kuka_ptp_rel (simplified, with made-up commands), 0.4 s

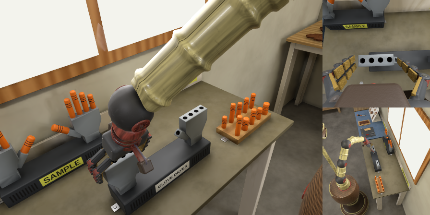R joints -48 33 2 97 -38 37 81, 578 450 172, 46 -4 -89, -8 -100 1, 128. Torso joints 248. Base. Camera 162 642 651, 62 -53 -57, -69 -72 -8

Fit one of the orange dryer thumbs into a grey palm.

PTP_REL {A1 -0.17, A2 -0.39, A3 -0.15, A4 0.07, A5 0.35, A6 0.44, A7 -0.30}
GRIP(131.5)
